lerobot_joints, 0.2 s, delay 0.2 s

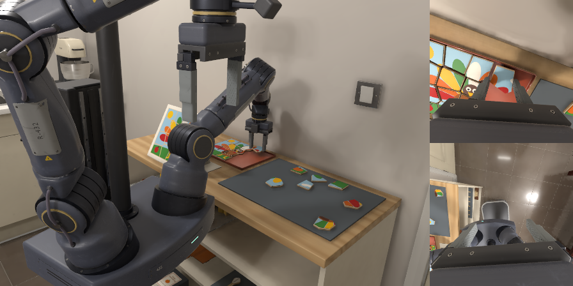R joints -24 11 16 67 -20 115 34, 354 -129 453, 0 0 -100, 0 -100 0, 110. L joints 72 40 -43 67 34 64 -23, 21 743 37, 0 0 -100, 100 0 0, 52. Torso joints 534. Base. Camera 644 -570 587, -51 79 -35, 84 55 2
{"right_j1.pos": -24.2, "right_j2.pos": 11.0, "right_j3.pos": 16.5, "right_j4.pos": 66.8, "right_j5.pos": -20.0, "right_j6.pos": 114.8, "right_j7.pos": 34.3, "right_grip.pos": 100, "left_j1.pos": 71.7, "left_j2.pos": 40.0, "left_j3.pos": -42.8, "left_j4.pos": 66.6, "left_j5.pos": 34.0, "left_j6.pos": 64.1, "left_j7.pos": -23.1, "left_grip.pos": 47, "t1.pos": 534.4, "forward.pos": 0.0, "left.pos": 0.0, "turn_left.pos": 0.0}

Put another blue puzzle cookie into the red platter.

{"right_j1.pos": -24.2, "right_j2.pos": 11.0, "right_j3.pos": 16.5, "right_j4.pos": 66.8, "right_j5.pos": -20.0, "right_j6.pos": 114.8, "right_j7.pos": 34.3, "right_grip.pos": 100, "left_j1.pos": 72.0, "left_j2.pos": 40.8, "left_j3.pos": -42.3, "left_j4.pos": 66.7, "left_j5.pos": 34.4, "left_j6.pos": 63.2, "left_j7.pos": -23.4, "left_grip.pos": 43, "t1.pos": 534.4, "forward.pos": 0.0, "left.pos": 0.0, "turn_left.pos": 0.0}
